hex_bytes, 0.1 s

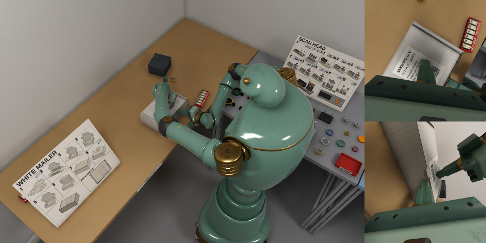R -5 1374 1076, -77 33 55, -26 -94 20, 0. L -75 1350 1135, 13 89 43, 95 1 -31, 0. Base. Camera 2301, 0 81 59, 100 0 0

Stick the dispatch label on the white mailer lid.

800800800800800800FF97E38847F77A17A58B7FFF800800800
